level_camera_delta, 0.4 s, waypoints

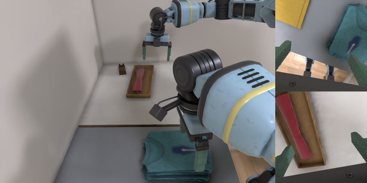R 56 514 1067, -7 100 1, 99 7 -12, 110. L 96 427 387, 0 100 0, -11 0 99, 110. Base. Camera 656, -4 56 83, 100 8 0

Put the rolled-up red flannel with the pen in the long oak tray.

R525481498499500499500 L500500500 B500500500
